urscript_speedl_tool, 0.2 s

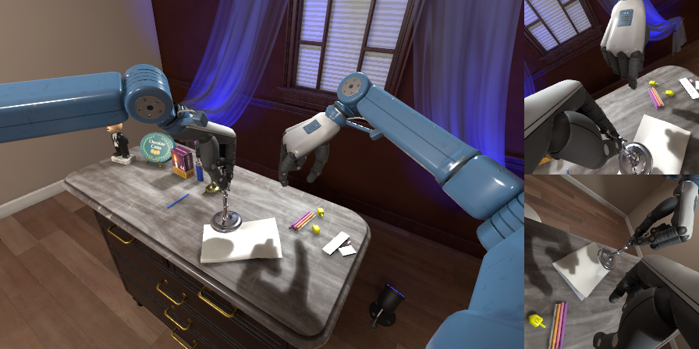R 118 424 639, -6 98 17, -95 0 -31, 37, tips 21 26 177, 22 107 178, 9 62 106, -14 57 94, -30 55 85. L -84 381 552, 14 98 -10, -52 -1 -86, 0, tips 21 -60 175, 24 -70 177, 9 -64 89, -15 -60 80, -31 -60 72. Camera 567, 2 54 84, 100 -3 0

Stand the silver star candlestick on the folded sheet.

speedl(in_tool([0.000, 0.000, 0.000, 0.00, 0.00, 0.00]), a=5) # right
rq_move(185) # right
set_thumb([0.000, 0.000, 0.000]) # right
set_index([0.000, 0.000, 0.000]) # right
set_middle([0.000, 0.000, 0.000]) # right
set_ring([0.000, 0.000, 0.000]) # right
set_little([0.000, 0.000, 0.000]) # right
speedl(in_tool([0.129, -0.062, 0.071, 0.04, -0.01, -0.16]), a=5) # left
rq_move(254) # left
set_thumb([0.000, 0.000, 0.000]) # left
set_index([0.000, 0.000, 0.000]) # left
set_middle([0.000, 0.000, 0.000]) # left
set_ring([0.000, 0.000, 0.000]) # left
set_little([0.000, 0.000, 0.000]) # left
